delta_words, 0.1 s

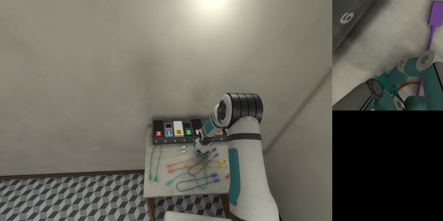R 237 902 558, 7 98 18, -14 19 -97, 39, tips 0 28 100, 12 -3 132, 16 22 109, -16 22 108, -13 -3 131. Base. Camera 922, 0 69 73, 100 0 0

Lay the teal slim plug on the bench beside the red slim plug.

R left 1 up 6 close 1t500500500i494499496m500500500r500500500l505500496 B500500500
